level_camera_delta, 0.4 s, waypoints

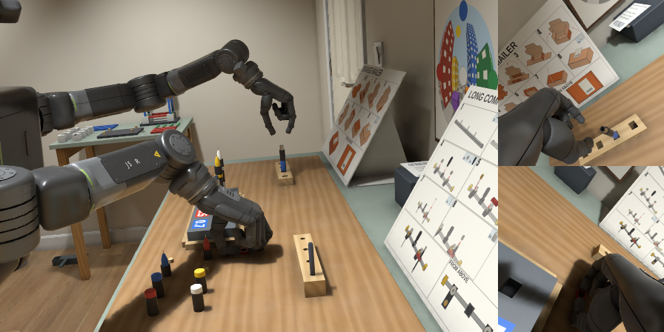R -42 363 817, 2 100 0, 100 -2 0, 5, tips 17 32 106, 18 60 108, 6 43 71, -10 40 63, -21 39 57. L 59 231 1289, 0 100 0, -100 0 0, 13, tips 15 -27 124, 15 -67 125, 7 -43 74, -10 -40 66, -21 -39 59. Base. Camera 371, -2 24 97, 100 10 0

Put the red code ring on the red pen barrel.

R500474500500500500496t501502499i501497500m500500498r500501498l500501498 L500500500500500500499t500500500i500501500m500500500r500500499l500500500 B500500500
